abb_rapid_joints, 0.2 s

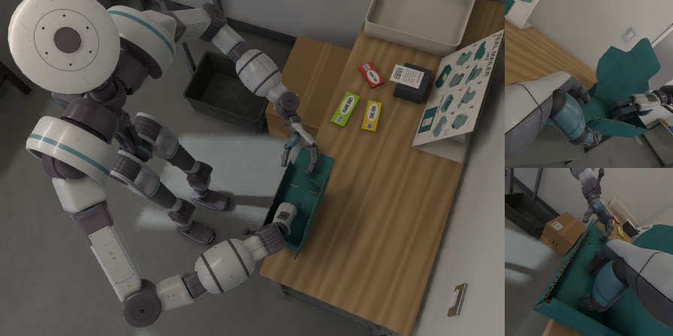R joints 49 39 -67 99 74 -51 -48, 563 -34 804, 13 2 -99, -1 100 2, 59, tips 21 19 153, 30 98 155, 6 98 154. L joints 3 46 -27 97 138 -25 -26, 512 178 820, 3 -96 -29, -100 -3 0, 76, tips 21 -10 153, 30 -106 154, 6 -107 154. Torso joints 563. Base. Camera 783 -402 2535, -23 28 -93, 91 39 -11
T_ROB_R: MoveAbsJ [49.1,39.3,-67.3,98.8,74.0,-50.9,-47.7], vmax, fine, tool0;
T_ROB_R: g_MoveTo 59.1;
T_ROB_R: Set_thumb [20.5,18.8,152.8];
T_ROB_R: Set_index [30.0,98.3,154.6];
T_ROB_R: Set_middle [6.0,98.3,154.4];
T_ROB_L: MoveAbsJ [2.9,45.9,-26.7,96.8,137.8,-24.9,-25.9], vmax, fine, tool0;
T_ROB_L: g_MoveTo 76.0;
T_ROB_L: Set_thumb [21.2,-10.0,152.8];
T_ROB_L: Set_index [30.0,-106.2,154.4];
T_ROB_L: Set_middle [5.6,-106.6,154.3];
Set_torso [562.8];
Set_base [0.0,0.0,0.0];

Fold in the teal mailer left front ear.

T_ROB_R: MoveAbsJ [48.9,39.0,-67.6,98.0,74.1,-50.7,-48.7], vmax, fine, tool0;
T_ROB_R: g_MoveTo 57.4;
T_ROB_R: Set_thumb [20.0,21.4,152.6];
T_ROB_R: Set_index [31.6,100.4,155.0];
T_ROB_R: Set_middle [6.1,98.2,154.3];
T_ROB_L: MoveAbsJ [7.5,45.1,-29.8,95.7,135.9,-23.0,-22.9], vmax, fine, tool0;
T_ROB_L: g_MoveTo 75.7;
T_ROB_L: Set_thumb [21.3,-10.0,152.9];
T_ROB_L: Set_index [29.6,-105.9,154.5];
T_ROB_L: Set_middle [6.3,-106.9,154.2];
Set_base [0.1,0.1,0.0];
